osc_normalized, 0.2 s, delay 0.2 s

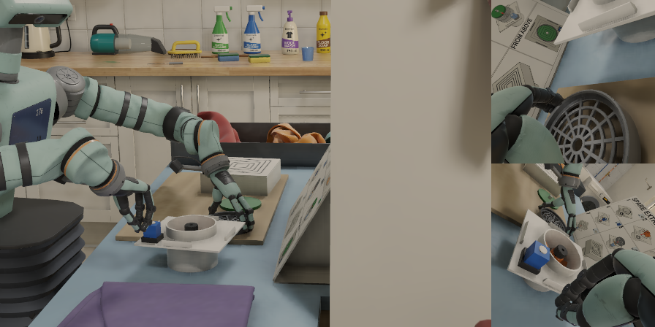R 473 -289 927, 8 15 -98, 49 85 17, 0, tips 12 37 104, 19 44 105, 4 43 105. L 560 43 822, 1 0 -100, -81 59 -1, 81, tips 13 20 98, 18 -98 99, 4 -97 100. Base. Camera 953 -1605 1400, -20 95 -25, 98 20 -2

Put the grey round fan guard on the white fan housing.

[0.000, 0.000, 0.000, 0.000, 0.000, 0.000, 0.99, 0.000, 0.000, 0.000, 0.000, 0.000, 0.000, 0.000, 0.000, 0.000, 0.001, -0.003, 0.110, -0.002, 0.005, -0.014, -1.00, 0.000, -0.007, 0.001, 0.000, 0.007, 0.000, 0.000, 0.007, 0.001, 0.000, 0.000, 0.000]
